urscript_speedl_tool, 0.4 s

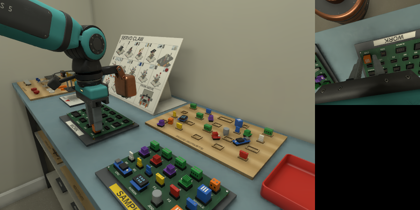R -181 266 511, 0 100 0, -66 0 76, 30. Camera 313, 0 38 93, 100 0 0

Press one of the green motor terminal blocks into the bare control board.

speedl(in_tool([-0.116, -0.088, -0.062, 0.00, 0.00, 0.00]), a=5)
rq_move(186)
